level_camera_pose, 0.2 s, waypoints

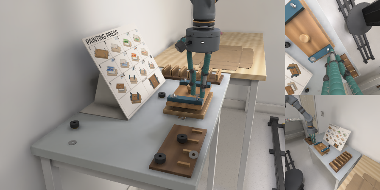R 176 319 811, 0 100 0, 98 0 -21, 22. Base. Camera 416, -1 37 93, 100 2 0
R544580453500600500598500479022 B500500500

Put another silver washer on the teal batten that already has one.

R544581458500600500598500479016
